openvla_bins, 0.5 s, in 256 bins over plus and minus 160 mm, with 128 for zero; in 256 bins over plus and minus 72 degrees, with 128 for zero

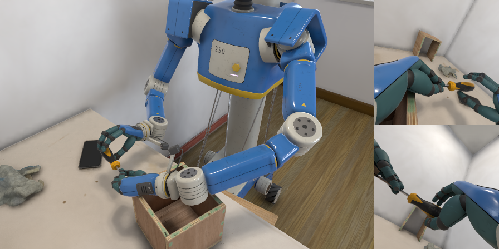R -243 88 869, -59 70 -40, -28 -64 -71, 46, tips 15 16 125, 24 77 126, 6 77 125. L -180 139 796, -53 -15 84, 83 -32 47, 0, tips 13 -40 125, 22 -46 124, 7 -53 125. Base. Camera 1443, 0 -81 -59

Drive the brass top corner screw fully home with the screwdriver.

131 127 129 126 130 129 87 128 133 128 128 122 128 128 123 128 128 128 128 128 128 128 0 128 128 128 128 128 128 127 129 128 128 128 128
